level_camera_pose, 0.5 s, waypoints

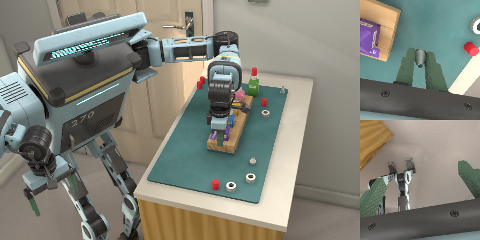R -408 879 819, 0 100 0, -73 0 -68, 110. L 82 957 1135, 0 100 0, -21 0 -98, 17. Base. Camera 1074, -4 60 80, 100 6 0
R398720455500600500427500432110 L521739534500600500479500402017 B500500500

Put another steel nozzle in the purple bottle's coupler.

L524725554500600501489501401015
